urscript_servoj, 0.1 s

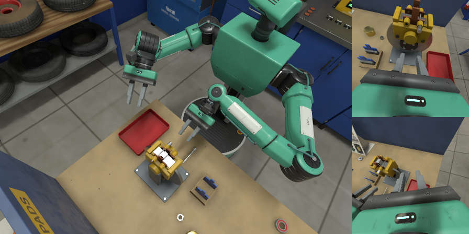R joints 69 29 -30 109 -126 96 23, 669 -153 326, 70 37 -62, 47 -89 0, 30. L joints 94 27 -86 123 -138 96 91, 586 40 205, 81 -1 -59, -1 -100 0, 32. Torso joints 501. Base. Camera 902 182 909, -43 -28 -86, -66 74 9
servoj([1.1992, 0.5017, -0.5252, 1.8955, -2.2052, 1.6676, 0.4002]) # right
rq_move(186) # right
servoj([1.6404, 0.4656, -1.4980, 2.1432, -2.4063, 1.6840, 1.5902]) # left
rq_move(180) # left
set_torso([0.501])
set_base([0.000, 0.000, 0.0000])

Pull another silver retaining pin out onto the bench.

servoj([1.6737, 0.4385, -1.4634, 2.0489, -2.3727, 1.6547, 1.5251]) # left
set_base([0.000, 0.000, 0.0002])
